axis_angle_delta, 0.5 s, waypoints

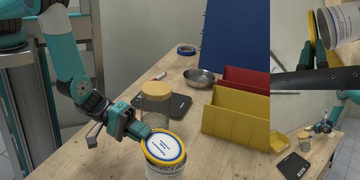R 709 259 143, 73 64 -21, -16 -14 -98, 9. Camera 1196 86 577, -83 25 -50, 29 96 0

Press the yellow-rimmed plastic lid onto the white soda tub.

position: 0.0 -0.1 -1.4; gripper: 4.7
